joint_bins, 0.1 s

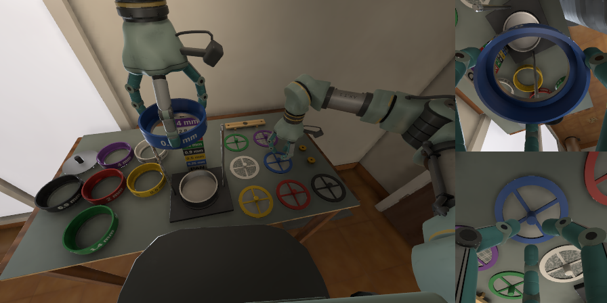R joints 92 42 -95 96 -122 104 76, 524 -233 76, 0 0 -100, -58 81 0, 30, tips 0 -23 147, 20 11 147, -20 12 147. L joints 128 26 -90 105 -94 120 -129, 380 84 350, -1 0 -100, -98 -19 1, 119, tips 0 69 147, 58 -32 147, -58 -32 147. Torso joints 323. Base. Head -3 47. Camera 106 -5 538, 68 -4 -73, -6 -100 0

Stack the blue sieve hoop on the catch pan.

128 128 128 128 128 128 128 53 128 128 128 128 128 128 128 128 128 122 128 127 131 125 123 133 186 128 128 128 128 128 128 128 128 128 128 128 128 128 128 128
